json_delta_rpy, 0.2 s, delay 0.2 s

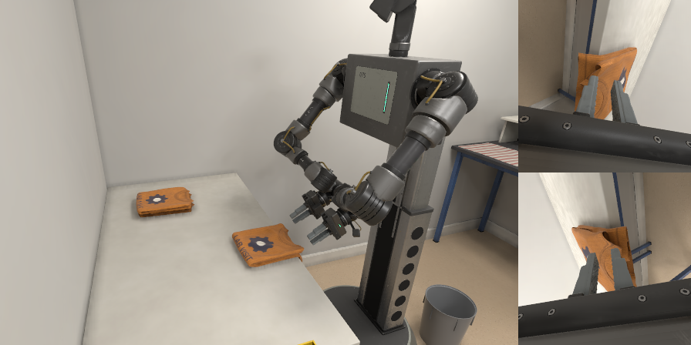R 357 -73 53, 87 0 -50, -50 0 -87, 20. L 356 79 53, 86 0 -50, 50 0 86, 20. Base. Camera 888 943 730, -32 -86 -39, -94 34 2

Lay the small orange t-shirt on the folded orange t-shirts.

{"left": {"position": {"x": -0.3, "y": -0.4, "z": 0.3}}}
